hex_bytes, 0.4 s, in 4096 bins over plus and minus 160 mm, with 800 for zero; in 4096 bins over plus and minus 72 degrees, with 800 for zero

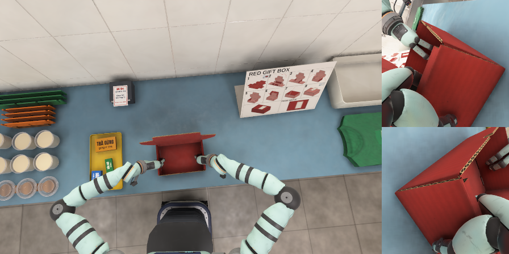R 61 1167 98, 13 92 38, -99 15 -4, 3, tips 11 36 104, 25 51 103, 4 52 103. L -174 1152 72, 8 93 36, -99 12 -7, 3, tips 11 -35 101, 17 -50 104, 3 -50 104. Base. Camera 1990, 0 98 21, 100 0 0

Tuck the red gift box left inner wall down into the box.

800800800800800800FFF8008008007FC7EE7F08008008008148078466A57F5802FFF8097C77CF8048177F280280F7FC800800800
